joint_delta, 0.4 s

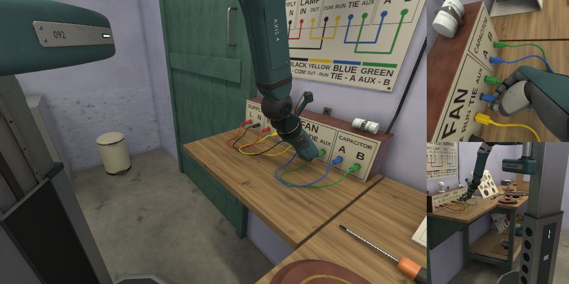R joints -20 80 84 -19 107, 645 240 42, 38 75 -54, 41 -66 -63, 1, tips 16 35 124, 18 57 125, 6 44 65. Torso joints 860. Base. Camera 339 -325 368, 2 89 -45, 100 -3 -2

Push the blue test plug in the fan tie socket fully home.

R496504484512503499t504534483i506467481m500501497
